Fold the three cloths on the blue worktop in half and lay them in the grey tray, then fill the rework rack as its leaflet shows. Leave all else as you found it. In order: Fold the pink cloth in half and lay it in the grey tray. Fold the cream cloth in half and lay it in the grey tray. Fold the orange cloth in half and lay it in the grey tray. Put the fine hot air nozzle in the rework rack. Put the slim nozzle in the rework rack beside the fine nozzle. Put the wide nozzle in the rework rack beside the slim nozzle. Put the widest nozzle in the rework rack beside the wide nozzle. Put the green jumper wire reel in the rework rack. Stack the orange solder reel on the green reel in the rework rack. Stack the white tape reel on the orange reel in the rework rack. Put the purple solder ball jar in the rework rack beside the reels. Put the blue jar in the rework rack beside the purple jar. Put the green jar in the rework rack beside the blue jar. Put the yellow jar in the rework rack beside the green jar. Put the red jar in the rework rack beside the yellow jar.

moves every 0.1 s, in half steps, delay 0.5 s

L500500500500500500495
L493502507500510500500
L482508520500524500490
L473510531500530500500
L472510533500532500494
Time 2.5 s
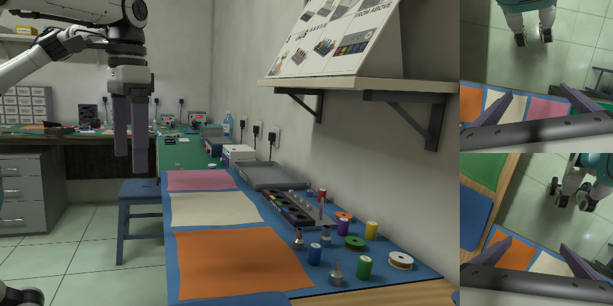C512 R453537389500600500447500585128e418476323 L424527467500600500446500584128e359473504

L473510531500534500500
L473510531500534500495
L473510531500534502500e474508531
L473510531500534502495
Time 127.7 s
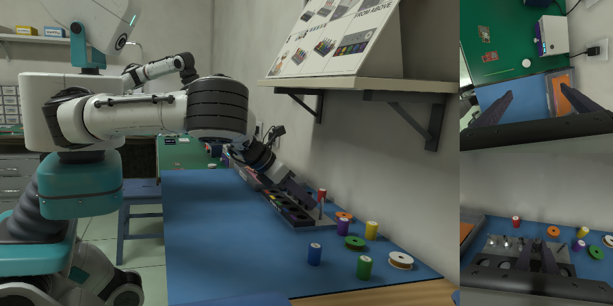C512 R558575441575564518523500403022e496509358 L481542539536593509590463521128e398494577

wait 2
R500498500
R498492498
R492486497
R482478496
R475470493
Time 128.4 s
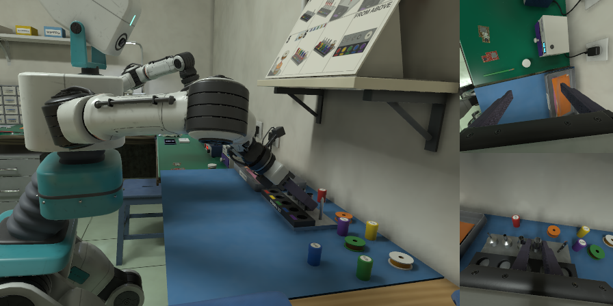C512 R557575441575564518523500403028e496509358 L481542539536593509590463521128e398494577

R467460490
R465458492
R476472495
hold
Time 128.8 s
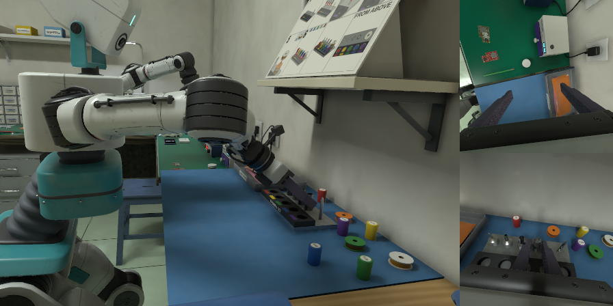C512 R556573440575564518523500403027e495508357 L481542539536593509590463521128e398494577

hold
hold
R501494470500500500508e481496472
R500488442500500500517
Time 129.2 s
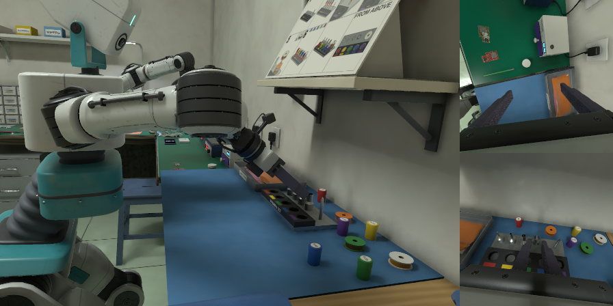C512 R549565439575564518523500403027e492505353 L481542539536593509590463521128e398494577

R501488432
R507494432500500500521
R511496435
R515498433
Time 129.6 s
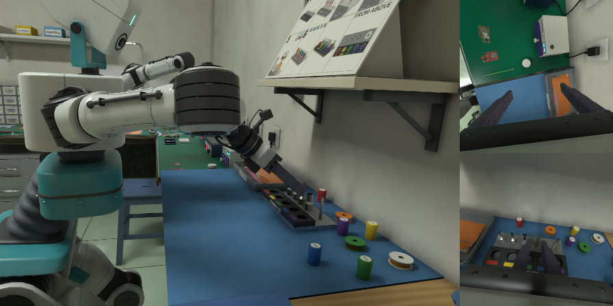C512 R549564438574564518523500403027e491505351 L481542539536593509590463521128e398494577

R522502430
R526504426
R532508427
R538512432
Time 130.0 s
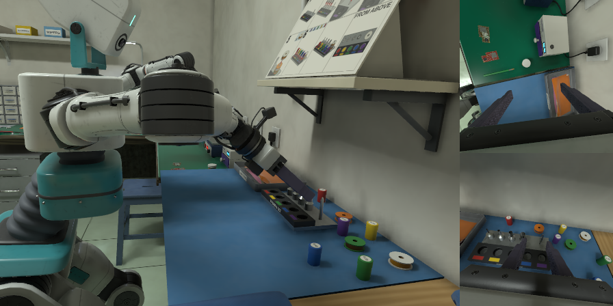C512 R550562423575564518523500403052e480509337 L481542539536593508590463521128e398494577

R538516446
R534520461
R532526481
R531532495
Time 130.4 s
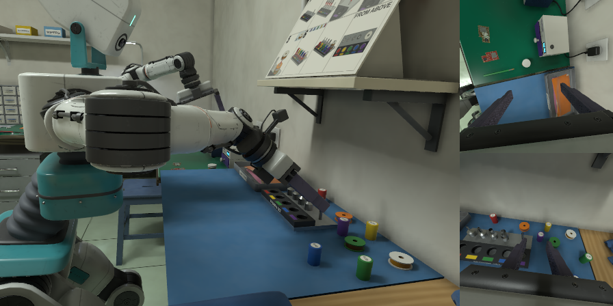C512 R554563407574564518523500403052e469515328 L481542539536593508590463521128e398494577

R530534503e522490516
R528536505e524488517
R522528504
R516524504
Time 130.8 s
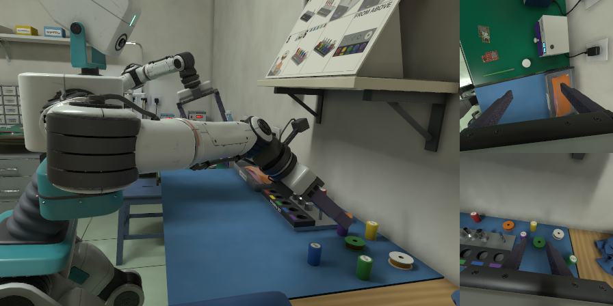C512 R562567397575564518523500403052e466516326 L481542539536593509590463521128e398494577

R514518501
R512514503
R508510501
R504506502
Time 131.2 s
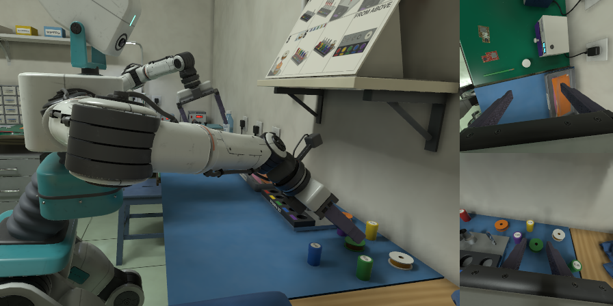C512 R569574397574564518523500403052e472515329 L481542539536593509590463521128e398494577

hold
R502500500
hold
hold
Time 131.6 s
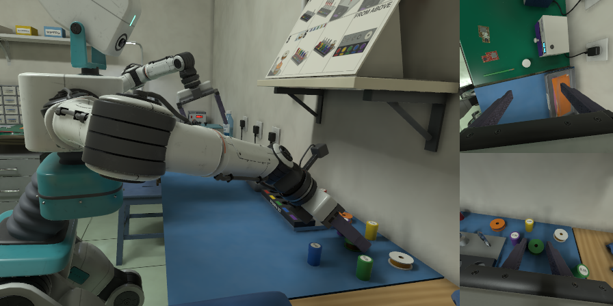C512 R572578398575564518523500403052e474515331 L481542539536593509590463521128e398494577

R500500500500500500494
hold
hold
R500500500500500500494
hold
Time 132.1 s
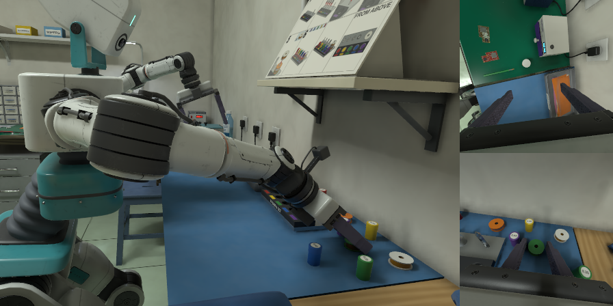C512 R572579398575564518523500403052e474515331 L481542539536593509590463521128e398494577

R500500500500500500494
hold
R500500500500500500494
hold
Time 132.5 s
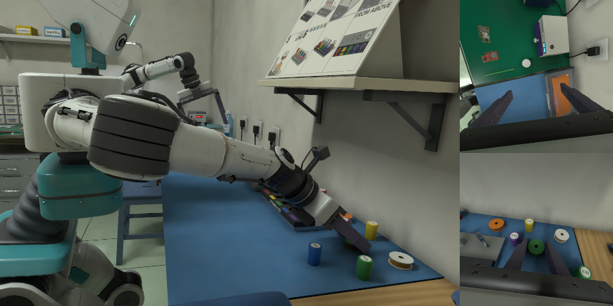C512 R572579398575564518523500403041e474515331 L481542539536593509590463521128e398494577

hold
R496488500
R494474499
R492464499
R488462501
R481456506
R472450515
R469452525
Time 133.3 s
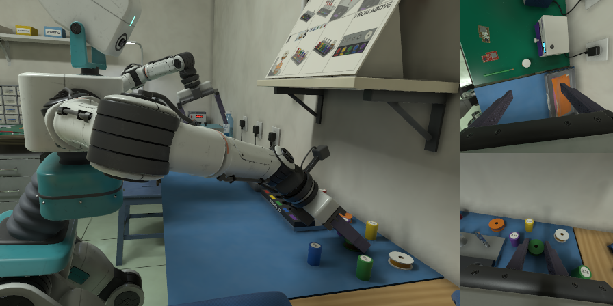C512 R572577398575564518523500403041e473514331 L482542539536593509590463521128e398494577

R470458537
R478468552
R489478565e539468532
R495486570
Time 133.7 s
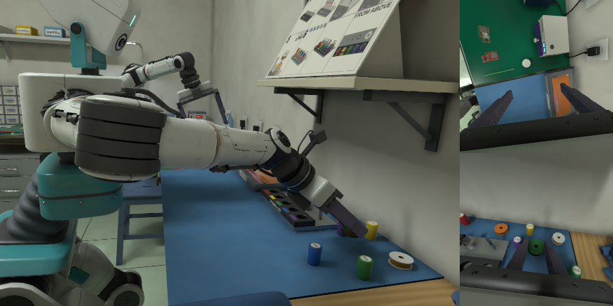C512 R568568399575564518523500403041e471514329 L481542539536593509590463521128e398494577

R495490566
R496498554
R498500542
R497504530
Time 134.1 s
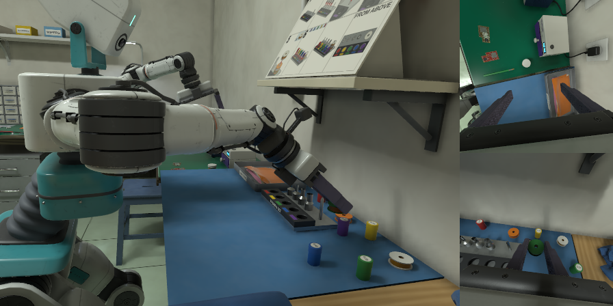C512 R562559408575564518523500403041e476510333 L481542539536593509590463521128e398494577

R498506522
R499504512
hold
hold
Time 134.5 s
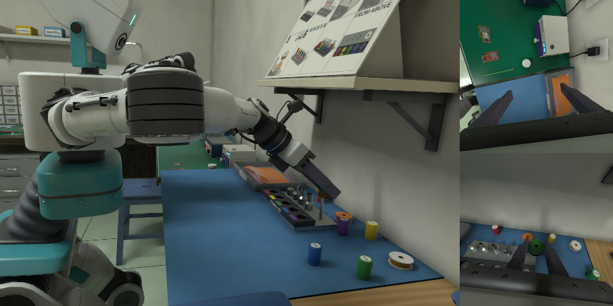C512 R562558421575564517523500403041e484506341 L481542539536593509590463521128e398494577

hold
hold
R500506500
R500510500
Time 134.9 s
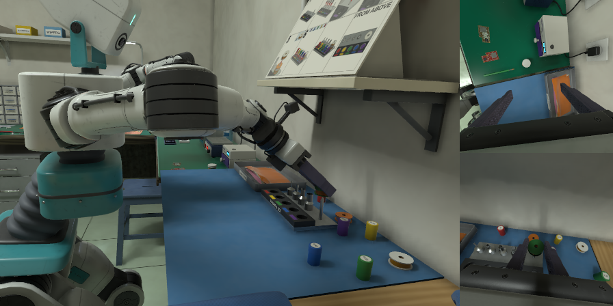C512 R561559425575564518523500403041e485505343 L481542539536593509590463521128e398494577

R500512500
R500512500
R500512500
R500512500
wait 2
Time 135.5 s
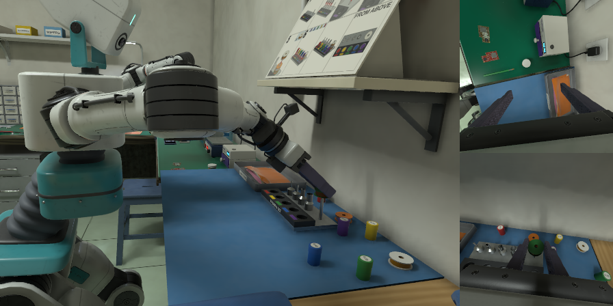C512 R561560425575564518523500403041e486506343 L481542539536593509590463521128e398494577

hold
R500512500e502496504
R500524500
R500528500
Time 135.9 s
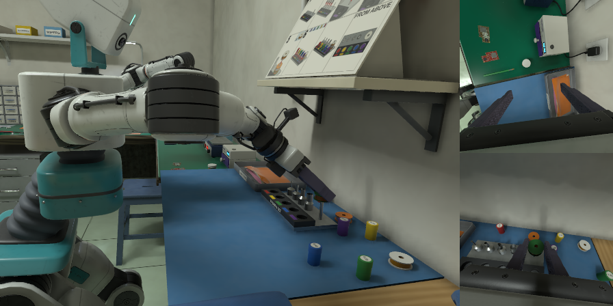C512 R561563425575564518523500403041e486507344 L481542539536593509590463521128e398494577

R500526500
R500524500
R500522500
R500520500
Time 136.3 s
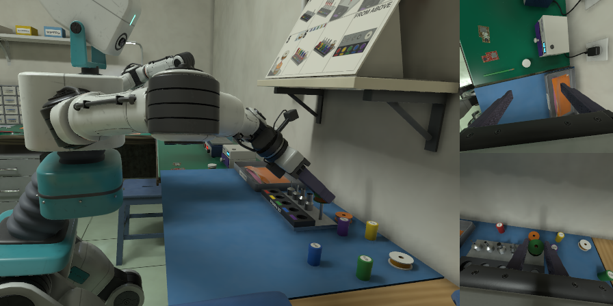C512 R561565425575564518523500403041e486507344 L481542539536593509590463521128e398494577

R500516500
R500514500
R500512500
R500510500
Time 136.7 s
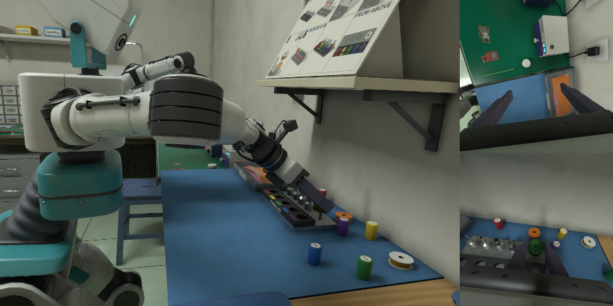C512 R561570425575564518523500403041e487509345 L481542539536593509590463521128e398494577

R500508500
R498506500
R498506500
hold
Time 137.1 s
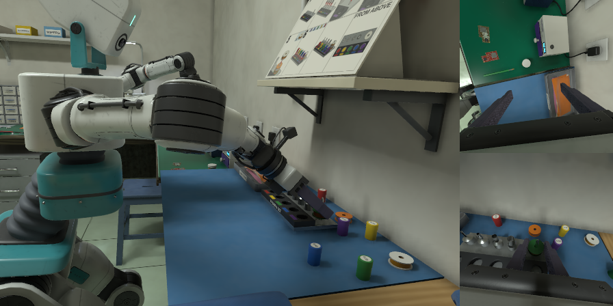C512 R561574425575564518523500403041e487510345 L481542539536593509590463521128e398494577

hold
R500502500
R500500500500500502510
hold
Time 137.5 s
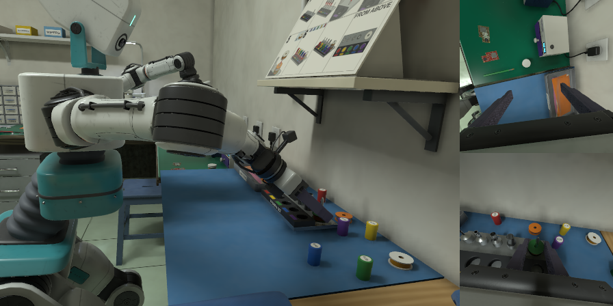C512 R561576425575564518523500403041e488511345 L481542539536593509590463521128e398494577

hold
hold
hold
R500496500
R502492500
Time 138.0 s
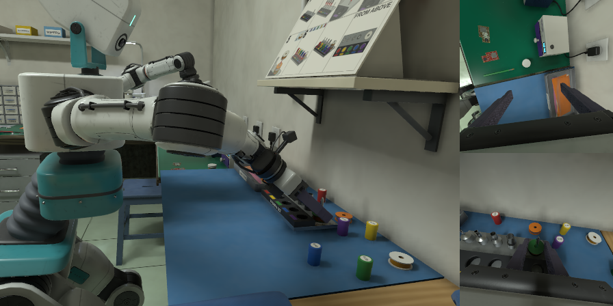C512 R561576425574565518523500403041e488511345 L481542539536593509590463521128e398494577

R502484500
R502478500
R502472500e496484498
R504472500
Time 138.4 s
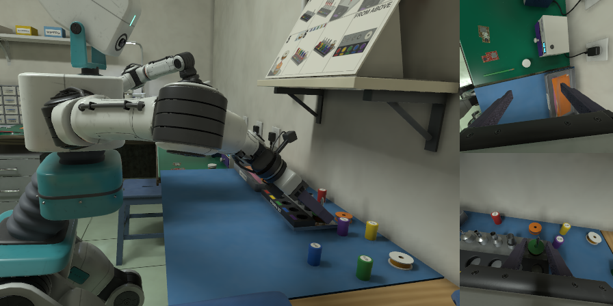C512 R561575425574565518523500403051e488511345 L481542539536593509590463521128e398494577

R502482502
hold
hold
hold
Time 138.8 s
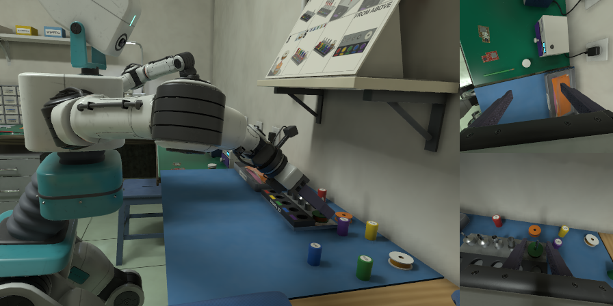C512 R562571425574565518523500403051e487509345 L481542539536593509590463521128e398494577

R515498508
R529496515
R532498518
R533502516
R533508512
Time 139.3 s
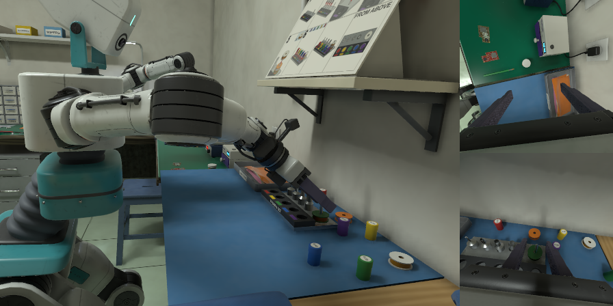C512 R562568426574565518523500403051e487508345 L481542539536593509590463521128e398494577

R531516511
R529524509
R525528507e512504519
R519524506
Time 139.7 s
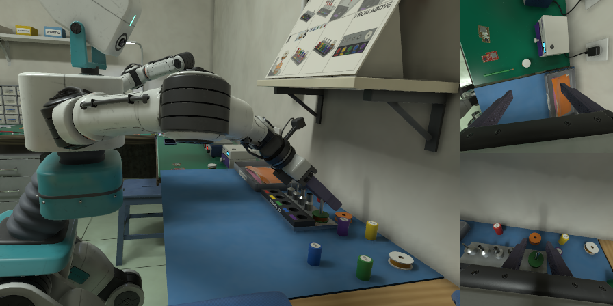C512 R568568428574565518523500403051e490507350 L481542539536593509590463521128e398494577

R514518503
R510518501
R510516501
R508514503
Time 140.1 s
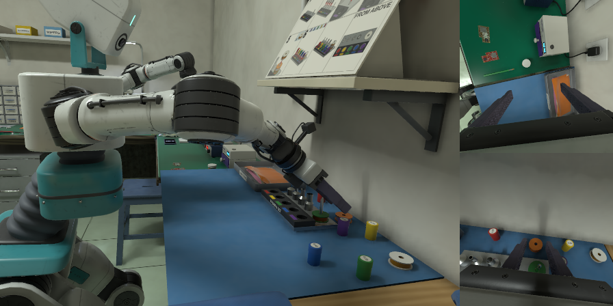C512 R575572431574565518523500403051e493508354 L481542539536593509590463521128e398494577

R504512500
R502506500
hold
hold
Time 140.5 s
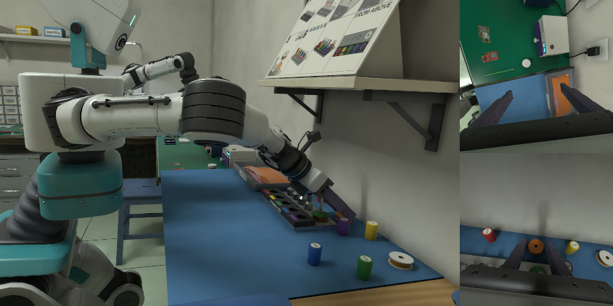C512 R578577431574565518523500403051e495510356 L481542539536593509590463521128e398494577

hold
R500500502500500500494
hold
R500500500
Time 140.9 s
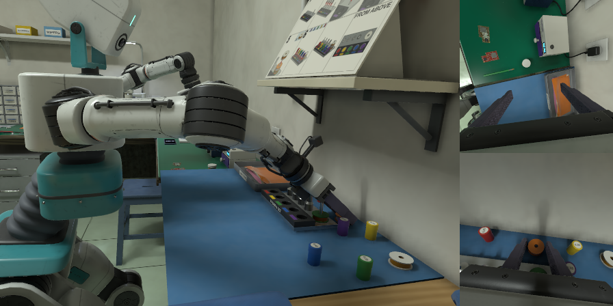C512 R579579432574565518523500403051e495511357 L481542539536593509590463521128e398494577

hold
R500500498500500500494
hold
R500500500500500500494
hold
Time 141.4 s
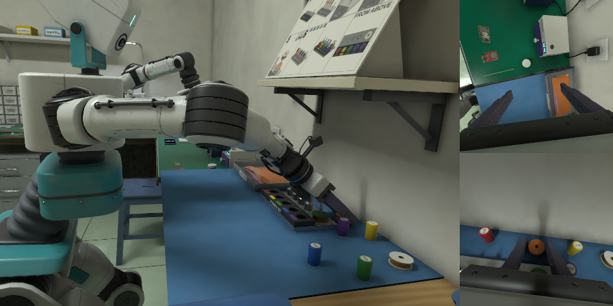C512 R579579432574565518523500403045e495511357 L481542539536593509590463521128e398494577

R500500500500500500494
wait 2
R498486500
R496470502
R496460502
R496458498
R490452495e491476491
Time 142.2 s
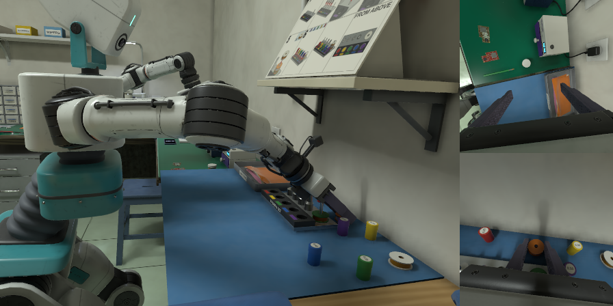C512 R579579432574565518523500403041e495511357 L481542539536593509590463521128e398494577

R485446494e487472487
R481448492
R477456489
R473470487
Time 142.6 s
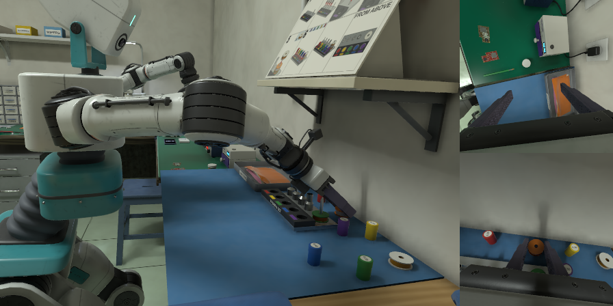C512 R578572432574565518523500403041e494508355 L481542539536593509590463521128e398494577

R471484487
R469494487
R469496487
R473498489
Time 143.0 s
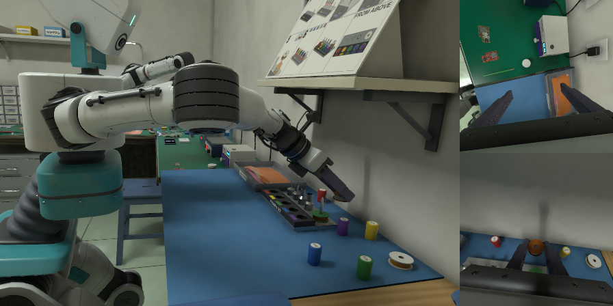C512 R574561430574565518523500403041e491504351 L481542539536593509590463521128e398494577

R475500491
R479504494
R483506494
R488506497
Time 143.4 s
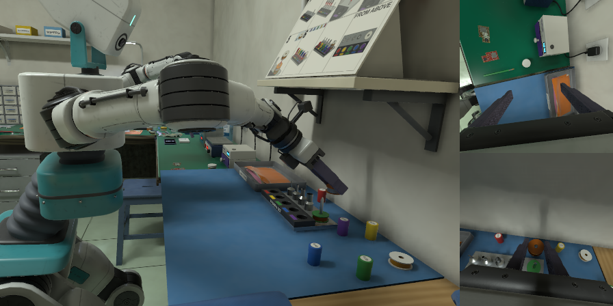C512 R567558427574564518523500403041e487504346 L481542539536593509590463521128e398494577

hold
R500500500
hold
hold
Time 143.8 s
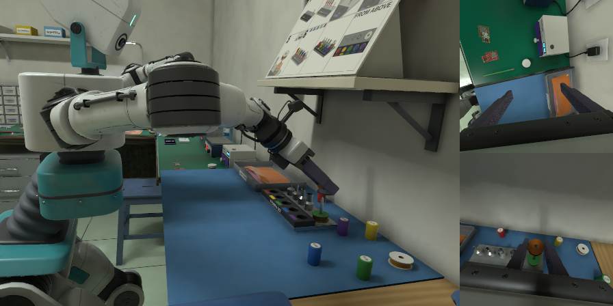C512 R562558425574564518523500403041e485505344 L481542539536593509590463521128e398494577

R500504500
R500510500e502496504
R500512500
R500510500
R500512500
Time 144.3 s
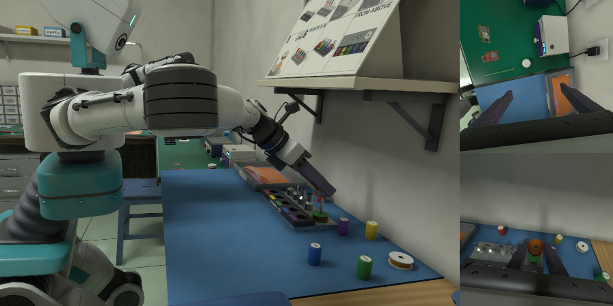C512 R561559425574565518523500403041e485505343 L481542539536593509590463521128e398494577

R500512498
R500508500
R500502500
hold
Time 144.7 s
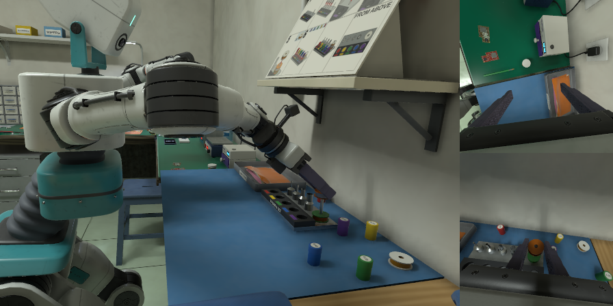C512 R561561425574565518523500403041e486505344 L481542539536593509590463521128e398494577

hold
R500510500
R500520500
R500522500
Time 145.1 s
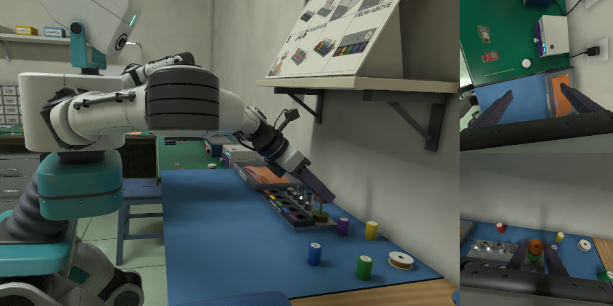C512 R561563425574565518523500403041e486506344 L481542539536593509590463521128e398494577

R500520500
R500518500
R500516500
R500514500
R498512500
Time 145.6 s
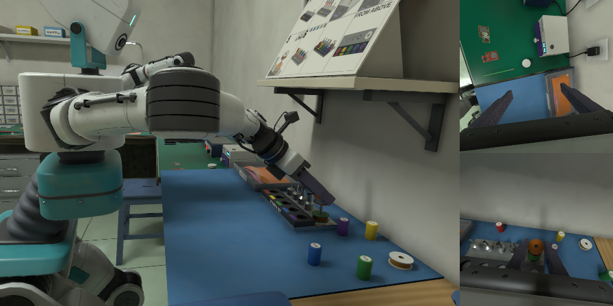C512 R561566425574565518523500403041e486507344 L481542539536593509590463521128e398494577

R500510500
R500508500
R500506500
R500504500
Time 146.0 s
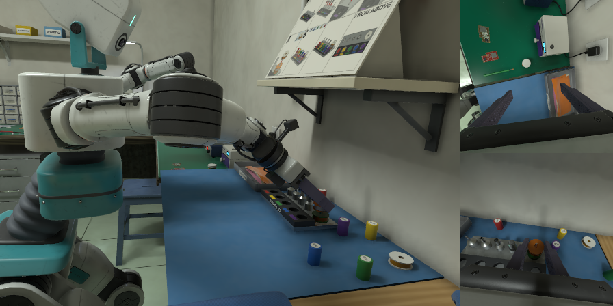C512 R562569425574565518523500403041e487508344 L481542539536593509590463521128e398494577

hold
R500502500
hold
hold
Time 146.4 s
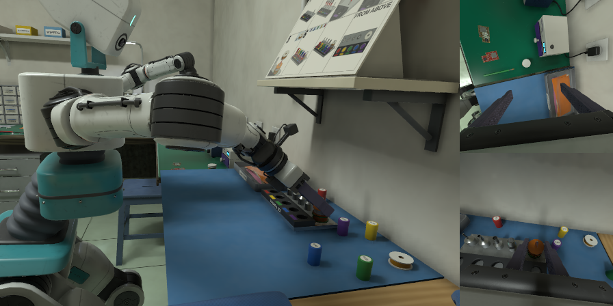C512 R561572425574565518523500403041e487509345 L481542539536593509590463521128e398494577

hold
R500500500500500500510
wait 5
R498498500
R496494500
R492488497
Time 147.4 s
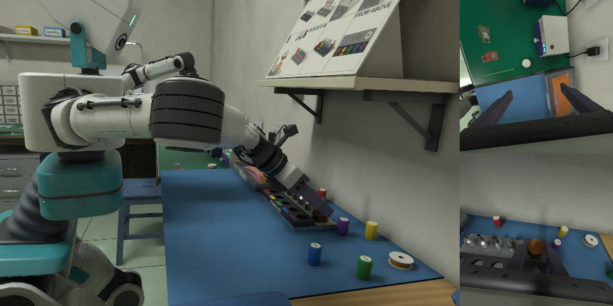C512 R561572425574565518523500403050e487509345 L481542539536593509590463521128e398494577

R485478494
R477468493e486488484
R469460491e482486482
R467458490e480488480
R479472494
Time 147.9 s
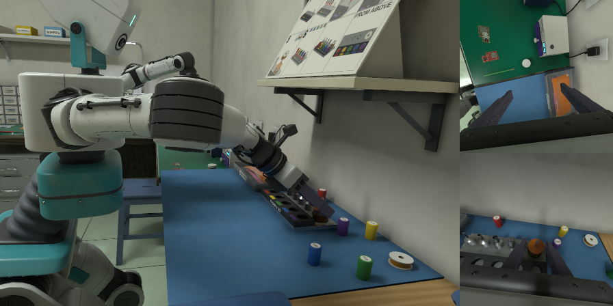C512 R561571425574565518523500403051e486509344 L481542539536593509590463521128e398494577

R492492497498500500500
hold
hold
R515500457
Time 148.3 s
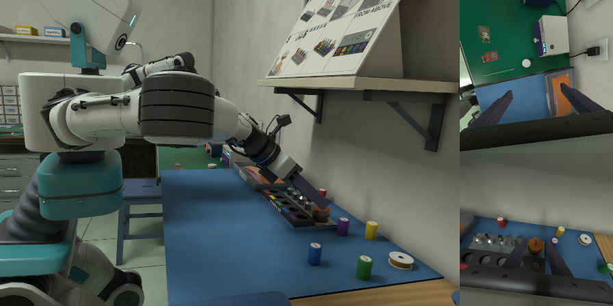C512 R555564423574564518523500403051e483507340 L481542539536593509590463521128e398494577

R529500415
R535500401
R536502409
R539504420
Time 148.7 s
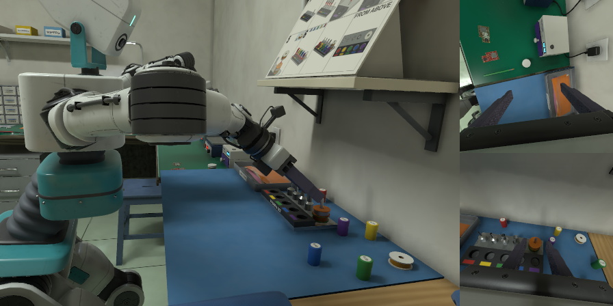C512 R553561423574564518523500403051e482506340 L481542539536593509590463521128e398494577

R540504428
R541504438
R542506446
R541506456
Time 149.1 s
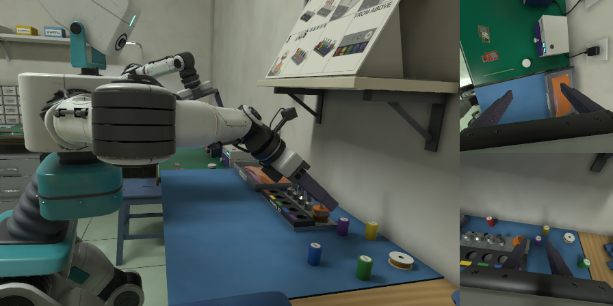C512 R559561406574564518523500403051e470513328 L481542538536593509590463521128e398494577

R540510464
R545524473
R551538479e526488519
R550546487e532486522
